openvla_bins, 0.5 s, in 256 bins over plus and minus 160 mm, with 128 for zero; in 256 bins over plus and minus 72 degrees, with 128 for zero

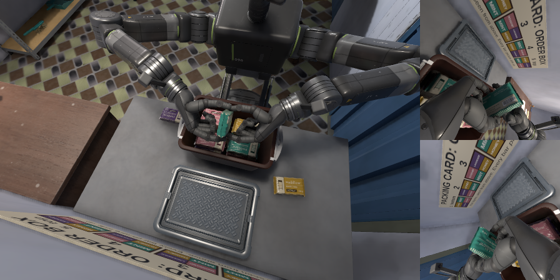R 35 -43 476, 97 17 -17, -11 94 32, 46, tips 15 5 125, 15 88 125, 6 43 74, -10 40 66, -21 39 59. L 54 -48 497, -96 -23 15, 17 -92 -34, 34, tips 13 -14 124, 16 -80 126, 6 -45 63, -10 -43 56, -22 -42 51. Base. Camera 666, -4 -42 -90

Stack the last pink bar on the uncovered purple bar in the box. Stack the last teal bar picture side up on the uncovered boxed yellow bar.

128 129 128 128 128 128 88 128 136 128 128 119 128 128 128 128 128 128 128 128 128 128 128 128 128 128 128 128 50 128 128 128 128 128 128 128 128 128 128 128 128 128 128 128 128 128 128
